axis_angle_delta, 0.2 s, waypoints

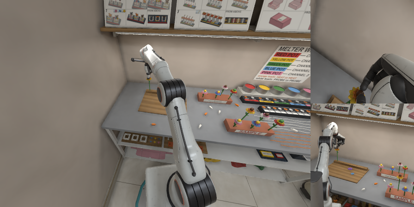R 877 104 181, 0 0 -100, 97 -24 0, 3, tips 24 48 155, 26 80 158, 9 64 91, -14 60 81, -31 59 74. Base. Camera 23 147 689, 70 -8 -71, -12 -99 0

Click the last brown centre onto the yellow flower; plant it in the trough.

position: 0.0 0.0 -1.7; rotation: -0.06 0.99 -0.10 0.2; gripper: 0.0; thumb: 0.2 1.3 -0.5; index: 0.2 -1.3 -0.6; middle: 0.0 0.0 -0.1; ring: 0.0 0.0 -0.1; little: 0.0 0.1 -0.2
base: 0.1 0.1 0.0
